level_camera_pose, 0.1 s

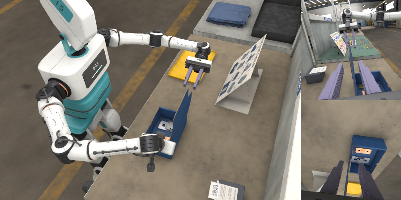R 0 945 626, 21 82 53, -92 -2 39, 38. L 131 904 931, -39 14 -91, -92 -2 39, 38. Base. Camera 1187, -5 73 68, 100 7 0
R500736406521582553408498539038 L533726483461514409408498539038 B500500500

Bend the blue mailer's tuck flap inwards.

R500736407521582554408498539041 L530727476460514409408498540035
